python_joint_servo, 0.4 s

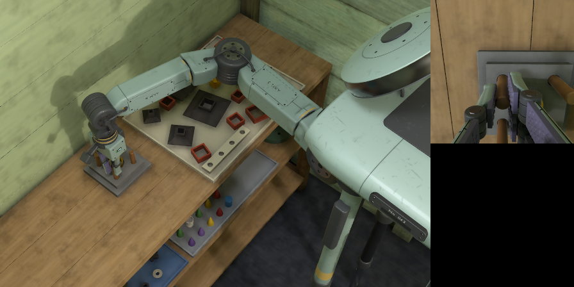R joints 7 97 -91 84 -83 90 -18, 694 337 830, -1 0 -100, 100 10 -1, 12. Torso joints 613. Base. Camera -179 793 2247, 42 -41 -81, -70 -71 -1
arm.servo_j([0.117, 1.693, -1.592, 1.474, -1.440, 1.568, -0.315])
arm.gripper.move(0.012)
torso.move(0.613)
base.move(0.000, 0.000, 0.000)

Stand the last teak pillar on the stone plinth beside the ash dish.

arm.servo_j([0.118, 1.680, -1.603, 1.477, -1.451, 1.554, -0.314])
arm.gripper.move(0.000)
